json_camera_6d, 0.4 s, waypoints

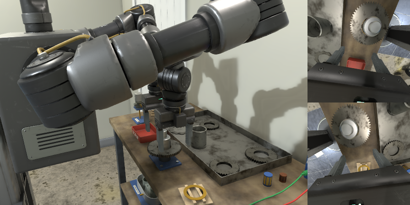R 65 128 757, 4 93 35, 93 -16 32, 82. L 22 84 889, 6 96 29, -93 15 -33, 82. Base. Camera 465, -5 -95 -32
{"right": {"position": [0.065, 0.128, 0.757], "rotation": [-0.356, -0.318, 0.879, 0.934, -0.160, 0.320], "gripper": 0.082}, "left": {"position": [0.022, 0.084, 0.889], "rotation": [0.358, 0.248, -0.900, -0.932, 0.155, -0.328], "gripper": 0.082}, "base": [0.000, 0.000, 0.000]}

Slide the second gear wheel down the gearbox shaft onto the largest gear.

{"right": {"position": [0.206, 0.101, 0.782], "rotation": [-0.729, -0.168, 0.663, 0.680, -0.287, 0.675], "gripper": 0.110}, "left": {"position": [0.146, 0.036, 0.985], "rotation": [0.663, 0.194, -0.723, -0.747, 0.240, -0.620], "gripper": 0.096}, "base": [0.000, 0.000, 0.000]}
